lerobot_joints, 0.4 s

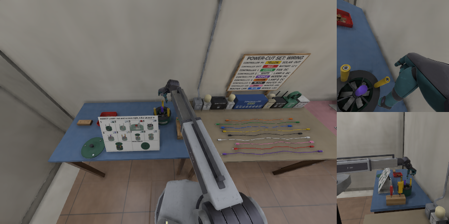R joints -29 90 215 18 -57 -30, 711 437 216, -1 1 -100, 59 81 0, 64, tips 15 -9 122, 15 103 119, 6 37 87, -9 31 78, -18 32 70. Torso joints 717. Base. Camera 29 192 893, 62 17 -77, 27 -96 0
{"j1.pos": -28.8, "j2.pos": 89.9, "j3.pos": 215.2, "j4.pos": 18.4, "j5.pos": -56.9, "j6.pos": -30.4, "grip.pos": 69, "thumb_x.pos": 14.9, "thumb_y.pos": -9.5, "thumb_z.pos": 121.9, "index_x.pos": 15.1, "index_y.pos": 102.9, "index_z.pos": 118.7, "middle_x.pos": 6.3, "middle_y.pos": 36.6, "middle_z.pos": 86.8, "ring_x.pos": -8.8, "ring_y.pos": 31.1, "ring_z.pos": 78.5, "little_x.pos": -18.2, "little_y.pos": 32.0, "little_z.pos": 70.1, "t1.pos": 716.7, "forward.pos": 0.0, "left.pos": 0.0, "turn_left.pos": 0.0}

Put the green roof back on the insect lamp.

{"j1.pos": -29.2, "j2.pos": 93.5, "j3.pos": 214.0, "j4.pos": 18.3, "j5.pos": -60.3, "j6.pos": -29.3, "grip.pos": 70, "thumb_x.pos": 15.5, "thumb_y.pos": -10.0, "thumb_z.pos": 122.0, "index_x.pos": 15.1, "index_y.pos": 103.3, "index_z.pos": 119.0, "middle_x.pos": 6.3, "middle_y.pos": 36.6, "middle_z.pos": 86.8, "ring_x.pos": -9.0, "ring_y.pos": 31.2, "ring_z.pos": 77.5, "little_x.pos": -18.1, "little_y.pos": 32.2, "little_z.pos": 70.7, "t1.pos": 716.8, "forward.pos": 0.0, "left.pos": -0.1, "turn_left.pos": 0.0}
